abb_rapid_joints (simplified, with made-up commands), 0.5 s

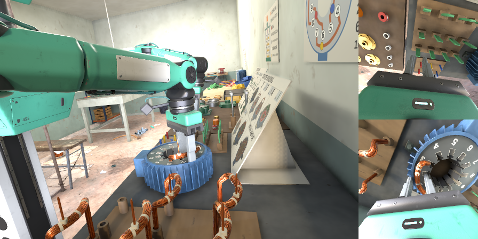R joints 87 23 -98 86 -92 81 21, 627 -66 898, -1 0 -100, -67 74 0, 32. L joints 98 52 -111 93 100 -81 38, 594 340 923, -14 -1 -99, -1 -100 1, 21. Torso joints 635. Base. Camera 749 -571 1122, -25 94 -23, 97 22 -13
T_ROB_R: MoveAbsJ [86.7,22.6,-98.0,86.1,-92.2,80.8,21.5], v10, fine, tool0;
T_ROB_R: g_MoveTo 32.3;
T_ROB_L: MoveAbsJ [98.4,51.9,-111.3,93.2,99.7,-80.9,38.2], v10, fine, tool0;
T_ROB_L: g_MoveTo 21.5;
Set_torso [634.9];
Set_base [0.0,0.0,0.0];

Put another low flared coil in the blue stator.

T_ROB_R: MoveAbsJ [91.5,23.5,-95.2,87.4,-87.8,85.6,16.4], v150, fine, tool0;
